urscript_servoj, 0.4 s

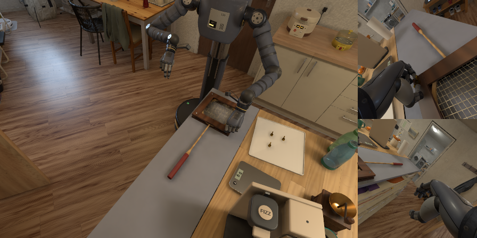R joints 27 44 -46 129 9 -66 50, 508 -130 163, 36 10 -93, 90 24 38, 42, tips 15 18 124, 24 75 126, 6 75 126, -10 40 66, -22 39 59. L joints 29 41 -29 84 39 -59 15, 609 333 33, -1 1 -100, -100 9 1, 6, tips 17 -32 106, 18 -62 108, 7 -44 74, -10 -40 66, -21 -39 60. Torso joints 835. Base. Camera 1412 364 967, -59 -26 -76, -47 88 7
servoj([0.4697, 0.7756, -0.8043, 2.2597, 0.1652, -1.1534, 0.8700]) # right
rq_move(144) # right
set_thumb([0.015, 0.018, 0.124]) # right
set_index([0.024, 0.075, 0.126]) # right
set_middle([0.006, 0.075, 0.126]) # right
set_ring([-0.010, 0.040, 0.066]) # right
set_little([-0.022, 0.039, 0.059]) # right
servoj([0.5060, 0.7180, -0.5148, 1.4703, 0.6754, -1.0285, 0.2552]) # left
rq_move(240) # left
set_thumb([0.017, -0.032, 0.106]) # left
set_index([0.018, -0.062, 0.108]) # left
set_middle([0.007, -0.044, 0.074]) # left
set_ring([-0.010, -0.040, 0.066]) # left
set_little([-0.021, -0.039, 0.060]) # left
set_torso([0.835])
set_base([0.000, 0.000, 0.0000])

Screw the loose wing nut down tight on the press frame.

set_index([0.024, 0.075, 0.125]) # right
servoj([0.6844, 0.7453, -0.6199, 1.1636, 1.3590, -1.0518, -0.7888]) # left
rq_move(243) # left
set_thumb([0.016, -0.032, 0.106]) # left
set_index([0.018, -0.061, 0.107]) # left
set_middle([0.007, -0.044, 0.073]) # left
set_base([0.000, 0.000, 0.0001])
